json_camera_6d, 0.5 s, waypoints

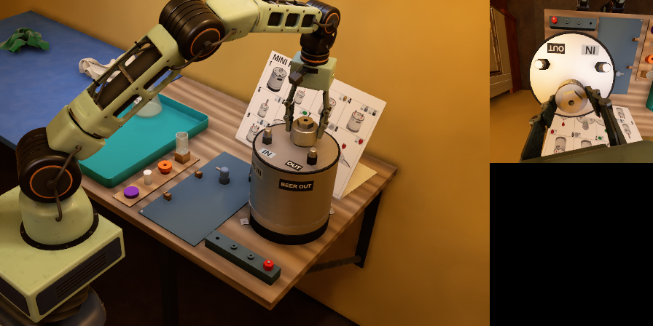R 148 -91 1395, -5 80 60, -94 -24 24, 66. Base. Camera 1813, 5 -80 -60
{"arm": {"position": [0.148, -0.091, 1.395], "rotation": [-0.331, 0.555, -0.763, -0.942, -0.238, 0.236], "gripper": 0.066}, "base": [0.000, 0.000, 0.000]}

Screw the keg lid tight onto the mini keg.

{"arm": {"position": [0.147, -0.090, 1.393], "rotation": [-0.985, 0.066, -0.162, -0.169, -0.595, 0.785], "gripper": 0.050}, "base": [0.000, 0.000, 0.000]}
